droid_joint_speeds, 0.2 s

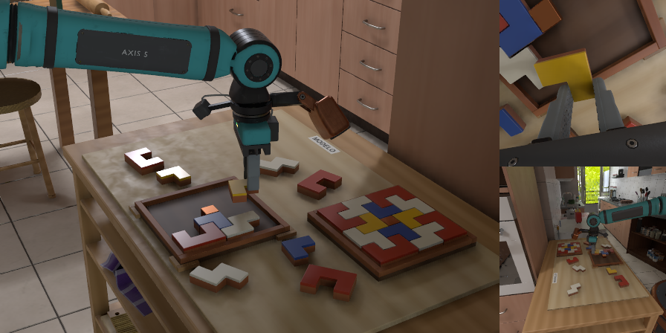R joints -7 16 86 0 78 6, 810 93 78, 0 0 -100, -1 100 0, 24. Camera 639 -1027 704, 13 87 -47, 99 -15 0

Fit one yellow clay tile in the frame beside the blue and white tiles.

[0.01, -0.11, 0.21, -0.01, -0.11, -0.78, 0.84]
